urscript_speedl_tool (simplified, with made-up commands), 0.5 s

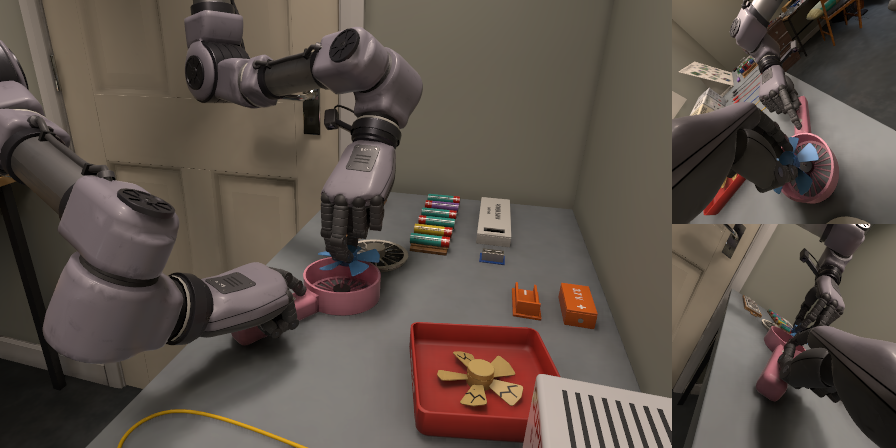R -78 335 474, 28 89 35, 63 -45 64, 0, tips 32 80 90, 26 110 121, 5 41 64, -11 38 58, -27 36 54. L 11 269 568, 0 100 0, 43 0 90, 17, tips 15 -28 124, 22 -60 126, 5 -60 125, -12 -42 56, -28 -40 51. Base. Camera 343, 0 38 92, 100 0 0

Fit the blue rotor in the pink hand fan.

right: speedl(in_tool([0.000, 0.000, 0.000, 0.00, 0.00, 0.00]), a=5)
right: rq_move(255)
right: set_thumb([0.002, 0.002, -0.002])
right: set_index([0.000, 0.000, 0.000])
right: set_middle([0.000, 0.000, 0.000])
right: set_ring([0.000, 0.000, 0.000])
right: set_little([0.000, 0.000, 0.000])
left: speedl(in_tool([0.008, -0.005, 0.006, 0.01, 0.01, 0.00]), a=5)
left: rq_move(249)
left: set_thumb([-0.002, 0.016, 0.009])
left: set_index([0.000, -0.008, 0.004])
left: set_middle([0.000, -0.008, 0.004])
left: set_ring([0.000, 0.000, 0.000])
left: set_little([-0.001, -0.002, -0.002])
set_base([0.000, 0.000, 0.000])
